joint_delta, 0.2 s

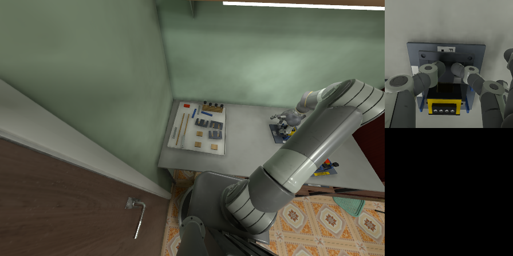R joints 33 51 6 82 -21 56 -52, 617 -318 69, 0 0 -100, 98 19 0, 9, tips 0 -18 176, 30 95 176, 0 14 178, -30 98 175. Torso joints 830. Base. Camera 7 173 835, 52 13 -85, 24 -97 0

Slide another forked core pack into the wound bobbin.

R505505502491496505484491t500511496i500500500m500485493r500500500 B500500500
